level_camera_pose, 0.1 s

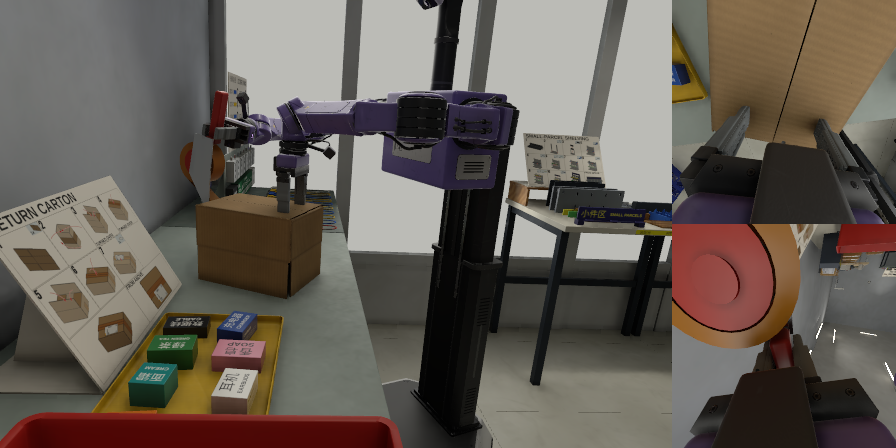R -307 72 1130, -38 0 -93, 91 20 -37, 26. L -96 233 1064, 0 100 0, 30 0 96, 94. Base. Camera 438, 1 25 97, 100 -5 0
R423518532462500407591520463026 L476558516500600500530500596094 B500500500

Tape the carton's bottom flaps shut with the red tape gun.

R424513532462500407591517463016 L476560516500600500529500596094
